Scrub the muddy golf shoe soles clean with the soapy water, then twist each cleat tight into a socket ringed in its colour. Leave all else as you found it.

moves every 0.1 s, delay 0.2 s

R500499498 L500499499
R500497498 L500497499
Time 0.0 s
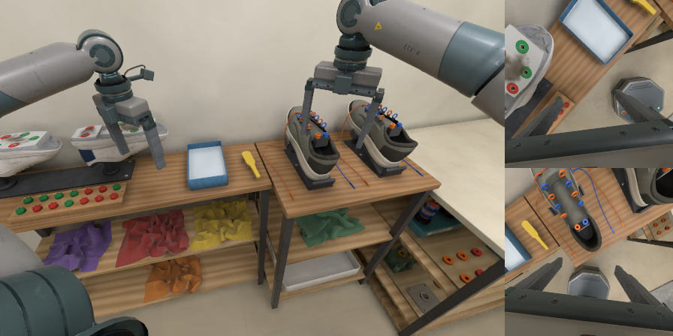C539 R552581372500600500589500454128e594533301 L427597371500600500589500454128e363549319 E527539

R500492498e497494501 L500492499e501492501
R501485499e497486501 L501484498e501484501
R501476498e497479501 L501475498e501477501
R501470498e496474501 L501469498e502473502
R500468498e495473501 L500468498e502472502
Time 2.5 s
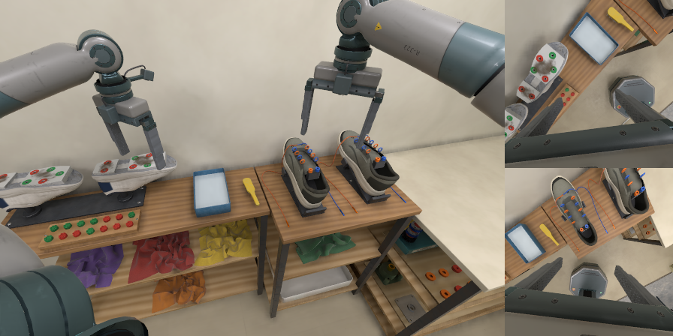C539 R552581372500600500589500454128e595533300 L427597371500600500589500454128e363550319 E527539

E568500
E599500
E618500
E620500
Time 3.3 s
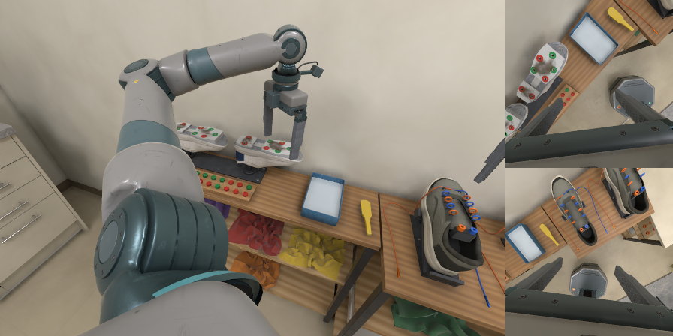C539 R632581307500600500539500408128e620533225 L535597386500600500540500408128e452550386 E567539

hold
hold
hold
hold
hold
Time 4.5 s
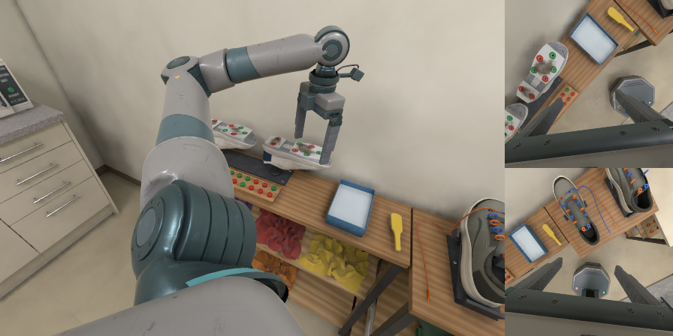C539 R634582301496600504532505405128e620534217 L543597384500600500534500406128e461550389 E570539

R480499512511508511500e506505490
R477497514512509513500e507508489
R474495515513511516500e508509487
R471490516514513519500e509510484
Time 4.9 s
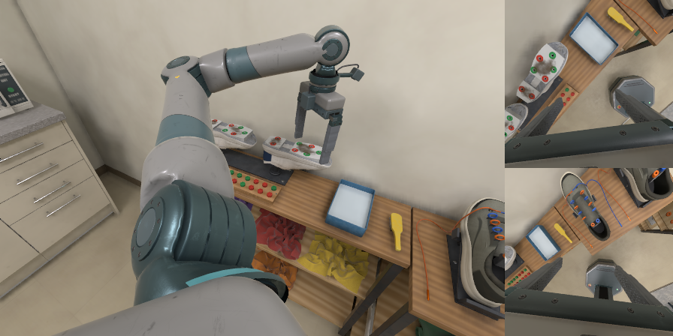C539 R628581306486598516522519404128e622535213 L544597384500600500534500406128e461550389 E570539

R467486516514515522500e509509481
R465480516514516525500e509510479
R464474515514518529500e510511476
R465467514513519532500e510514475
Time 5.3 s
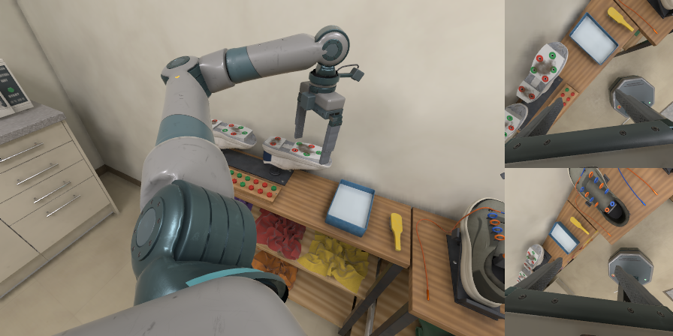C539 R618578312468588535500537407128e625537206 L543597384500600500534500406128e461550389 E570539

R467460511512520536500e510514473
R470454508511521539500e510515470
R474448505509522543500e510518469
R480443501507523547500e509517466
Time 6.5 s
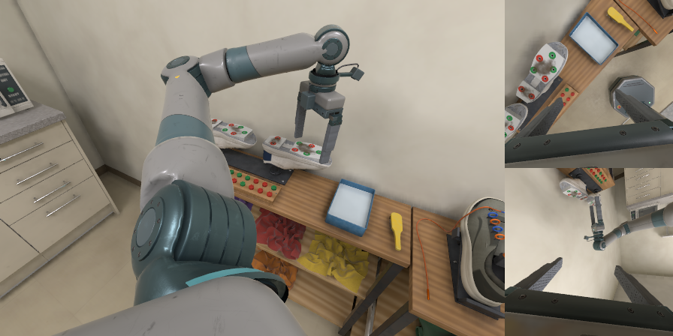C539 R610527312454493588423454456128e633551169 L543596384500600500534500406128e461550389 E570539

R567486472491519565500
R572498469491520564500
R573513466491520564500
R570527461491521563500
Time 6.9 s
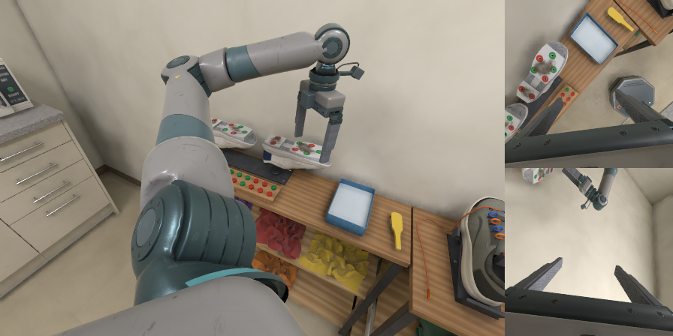C539 R628521305483479596464410474128e632552158 L543596384500600500534500406128e461549389 E570539

R564541455490522563500e490496459
R555553449490523562500e489497461
R544563444489523562500e488498462
R532572440489523561500e487498463
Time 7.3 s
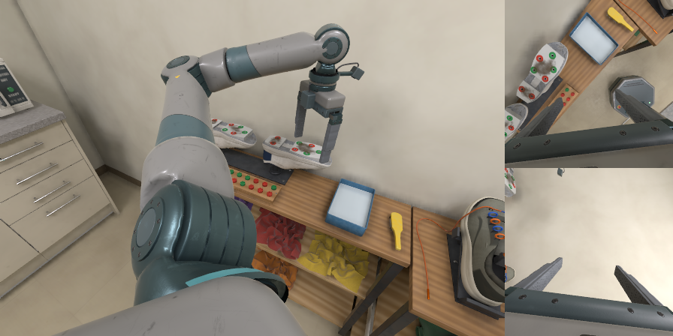C539 R654533290524495597540409485128e628552141 L543596384500600500534500406128e461550389 E570539

R519577435488524559500e485495462
R515575432488526553500
R516566428487528545500
R518555427486529538500
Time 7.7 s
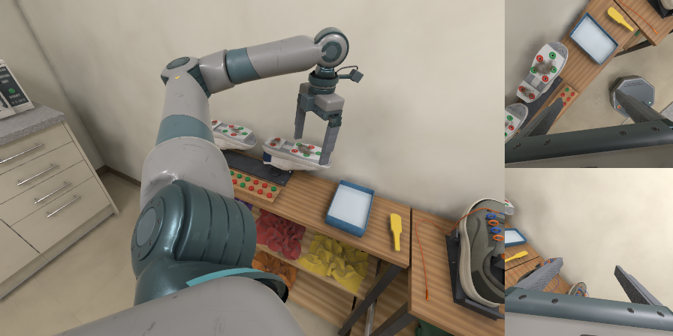C539 R663559269541530586585453476128e623552128 L543597384500600500534500406128e461550389 E570539

R515548425485528534500
R507544424485527532500
R499539424486526530500e490496484
R491535426486525528500e491498486
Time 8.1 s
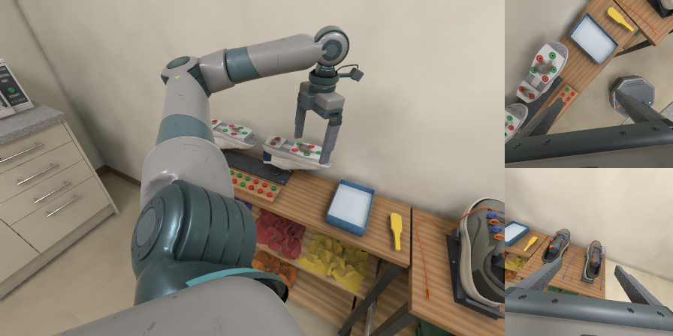C539 R668577244546562564586485452128e619550119 L543597384500600500534500406128e461550389 E570539

R485530428486524526500e491498486
R480525432486522525500e492497488
R477520435486521523500
R474515440487519521500
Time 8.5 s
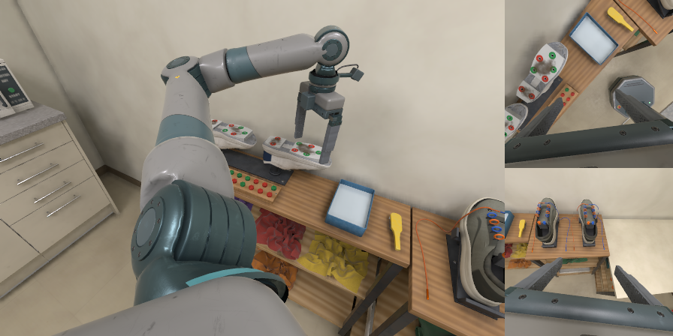C539 R664589220538584540571502430128e615549113 L544597384500600500534500406128e461550389 E570539

R472512443488517519500
R472508448488515517500
R473505453489513516500
R474502458490512514500
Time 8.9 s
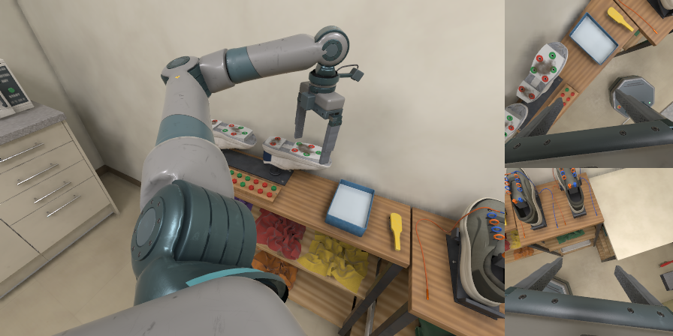C539 R655594200523595521553506416128e611548108 L544597384500600500534500406128e461550389 E570539

R476501463491510513500
R478499467492509511500
R481498471492507510500e498502497
R483498476493506508500
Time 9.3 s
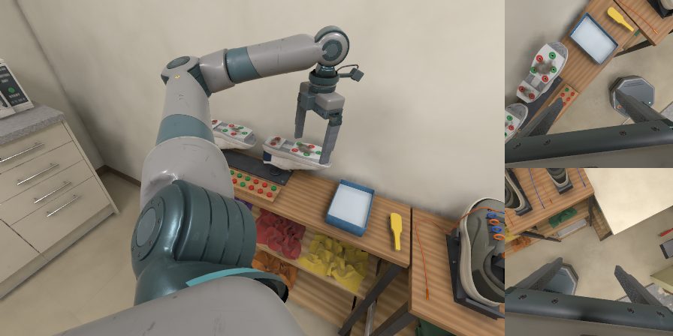C539 R646595187509599508541504409128e609547105 L544597384500600500534500406128e461550389 E570539

R487498481495505506500
R490498486496504504500
R493498490498502503500
hold
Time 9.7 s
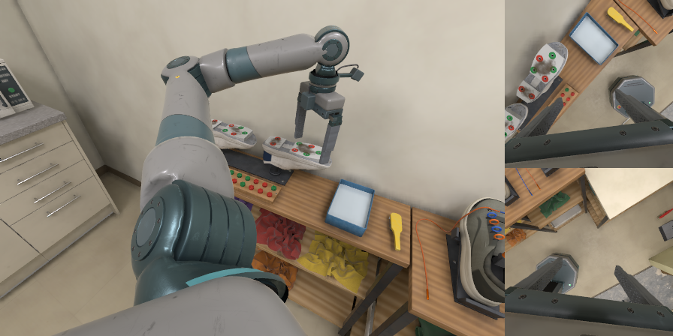C539 R642594181502600502536501407128e608548104 L544597384500600500534500406128e461550389 E570539

hold
hold
hold
hold
hold
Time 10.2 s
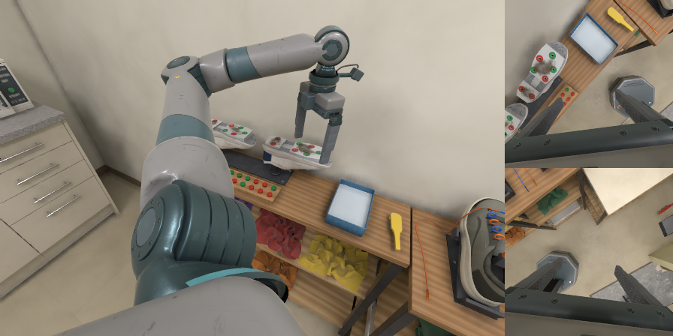C539 R641594179500600500534500406128e607547103 L544597384500600500534500406128e461550389 E570539

R498499499
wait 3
R499499499
B501505504
B502513510
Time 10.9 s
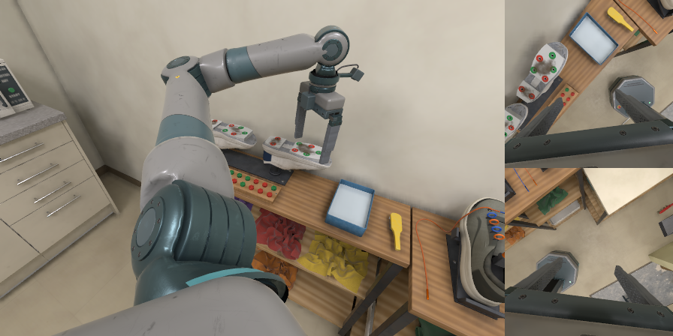C539 R641594179500600500534500406128e607547103 L544597384500600500534500406128e461550389 E570539

B503522516
B503530522
B504538528
B505544533
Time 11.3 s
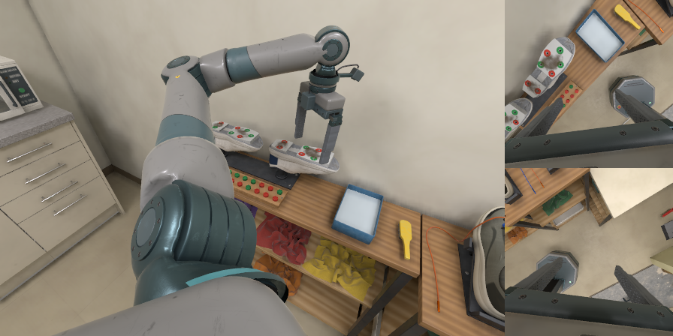C539 R641594179500600501534501406128e606548102 L543596385500600500534500406128e462550389 E570539

B506550537
B506556541
B506561545
B506565549
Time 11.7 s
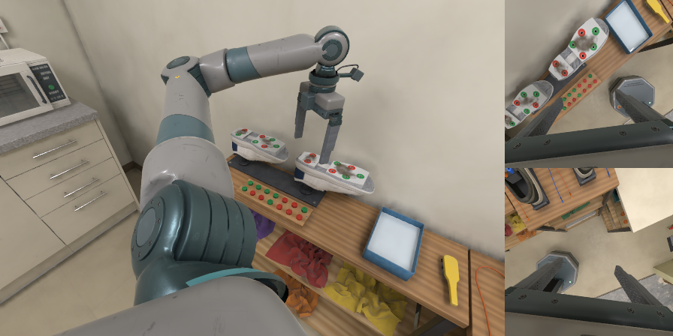C539 R640594179500600501534501406128e607547104 L543596385500600500534500406128e461550390 E570539

B506568551
B506570553
B506571553
B506572554
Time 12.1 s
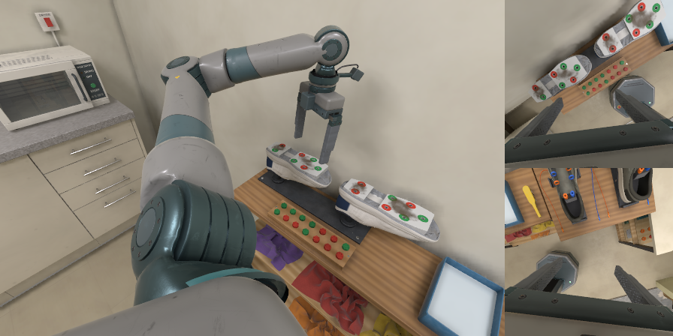C539 R640594179500600500534500406128e605547097 L543597384500600500534500406128e464550386 E570539

B507571553
B507569552
B506566549
B505563547
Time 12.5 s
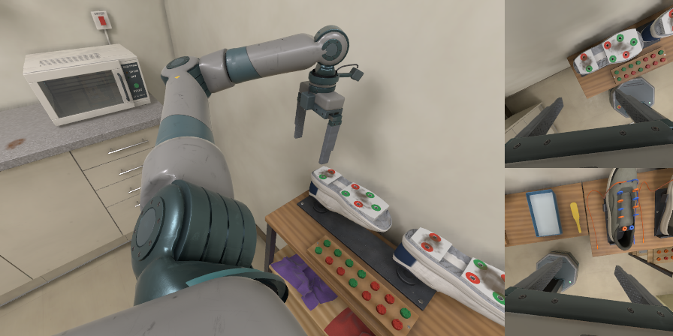C539 R640594179500600500534500406128e605547097 L543597384500600500534500406128e465550386 E570539

B506558544
B506553540
B505546535
B504540530
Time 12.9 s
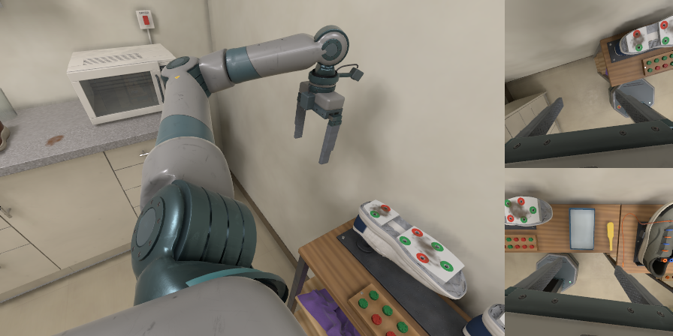C539 R641593179500600500534500406128e607547102 L544597384500600500534499406128e461550389 E570539

B504532524
B503525518
B502517513
B501509507
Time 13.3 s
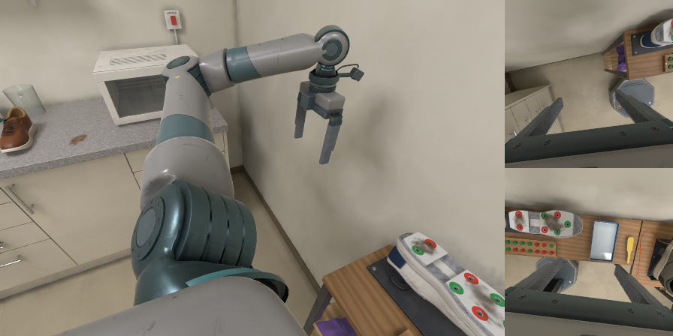C539 R641594178500600500534500406128e607547102 L544597384500600499534499406128e461550388 E570539

hold
R500500497500500500500
hold
hold
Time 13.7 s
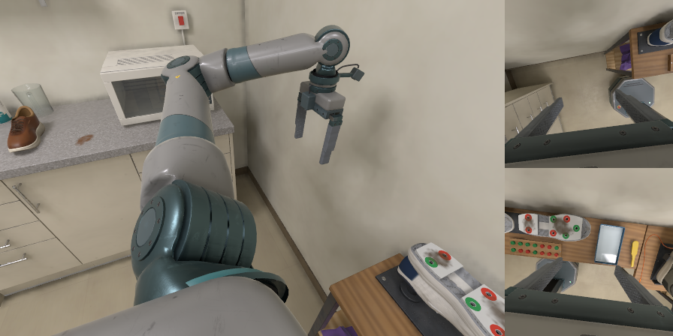C539 R641594179500600500534500406128e607547103 L544597384500600500534500406128e461550389 E570539

hold
hold
hold
hold
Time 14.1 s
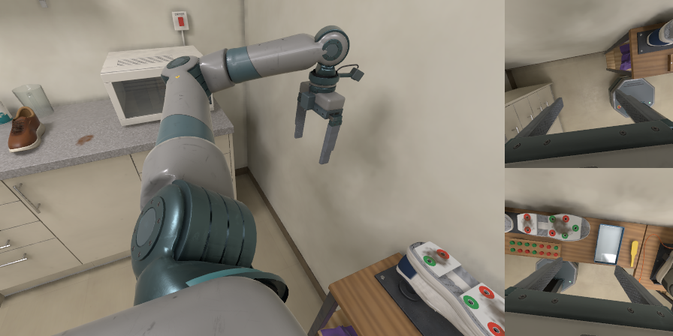C539 R641594179500600500534500406128e607547103 L544597384500600500534500406128e461550389 E570539

hold
E494500
E476501
E449502
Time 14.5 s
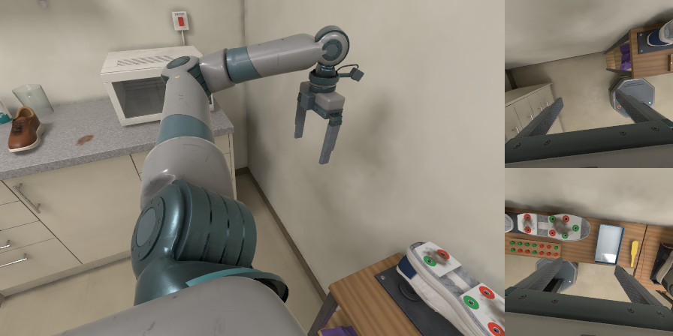C539 R641594180500600500535500406128e608547104 L543597385500600500535500406128e460550389 E570539

E419503
E390505
E366506
E347506
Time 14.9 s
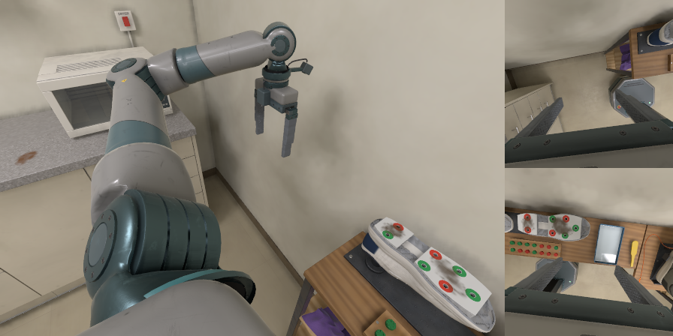C540 R649593221500600500560500420128e639547139 L496596390500600500560500420128e416549371 E553540

E336507
E331507
E333507
E343506
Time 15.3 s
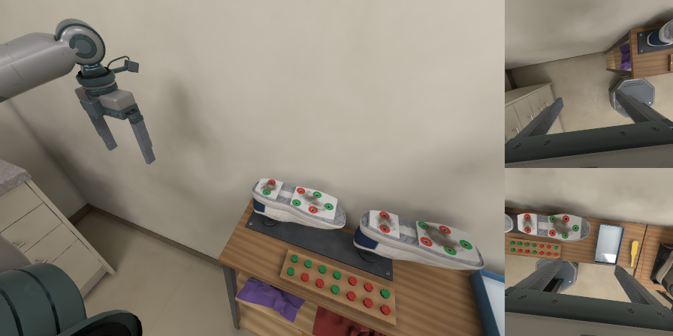C542 R620593315500600500597500475128e664546245 L396596351500600500597500475128e345549286 E514542

E360506
E383505
E411504
E442502
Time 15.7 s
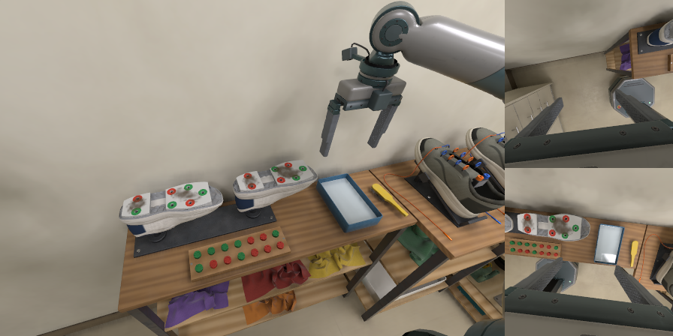C543 R546592369500600500593500537128e622546338 L343595265500600500593500537128e341548183 E478543

hold
hold
hold
hold
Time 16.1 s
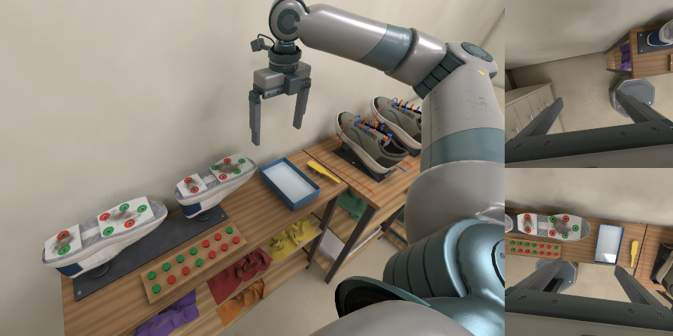C543 R518592375500600500584500555128e599546359 L339595234500600500584500554128e353548152 E467544

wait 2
R503501501500500500460
R513507510500499500460
R525516521500499500460
R538524532500498500490
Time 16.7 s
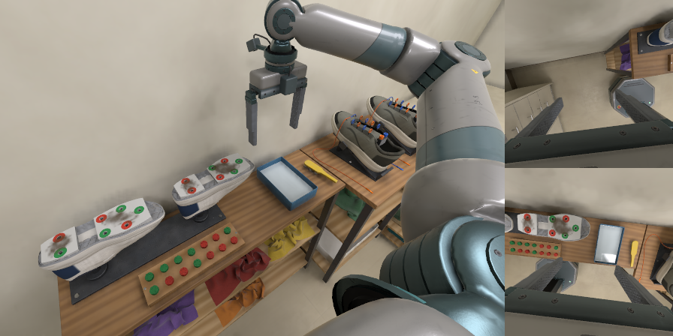C543 R517592375500600500583500555111e598546359 L339595233500600500583500555128e353548151 E467544

R547530539500498500500
R551532543500497500500
R552534545501497500500
R552534545501497500500
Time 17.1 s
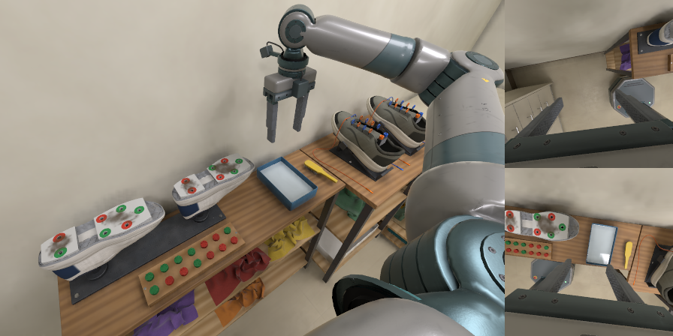C543 R527599384500600499582500557085e605550356 L339595233500600500583500555128e353548151 E467544

R552534545e516508488
R552533545501498500500e513506491
R551534544501497500500
R547540541501497500500
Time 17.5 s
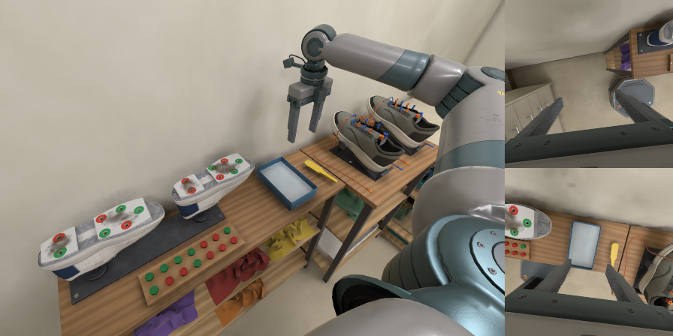C543 R546612401500600499580501560085e614555350 L339595233500600500583500555128e353548151 E467544

R541547536501497500500
R529556526502497500500
R518563515502497500500
R508566506
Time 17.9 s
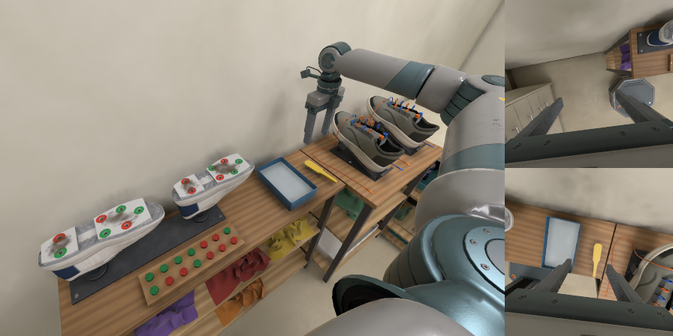C543 R562627415499600499578501562085e615559349 L339595233500600500583500555128e353548151 E467544

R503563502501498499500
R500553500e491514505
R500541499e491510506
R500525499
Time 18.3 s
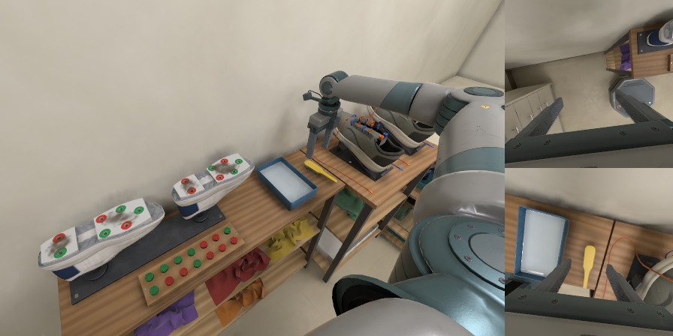C543 R565649418500600499576500565085e613565350 L339595233500600500583500555128e353548151 E467544

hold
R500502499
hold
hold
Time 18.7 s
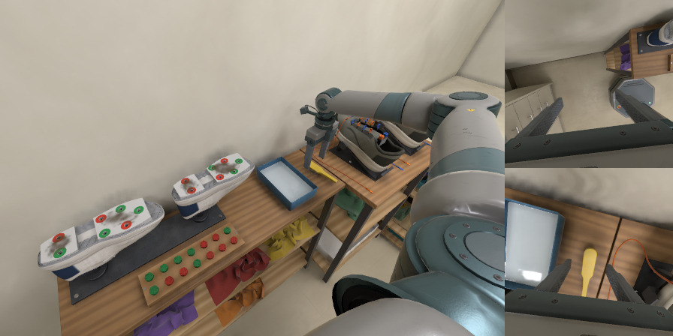C544 R565657418500600500576500565085e612566351 L339595233500600500583500555128e353548151 E467544

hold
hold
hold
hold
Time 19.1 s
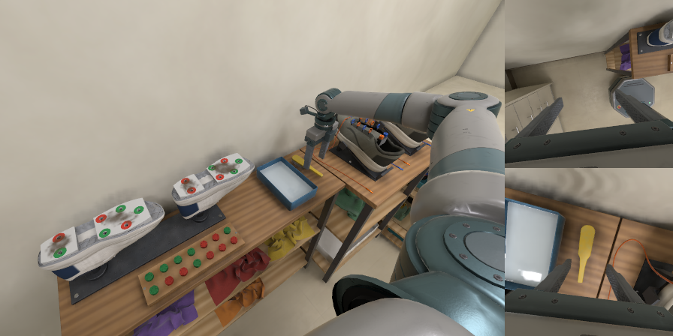C543 R565657418500600500576500565085e612566351 L339595233500600500583500555128e353548151 E467544

R488499508
R476499517500501501500
R466502523500502501500
R466507523
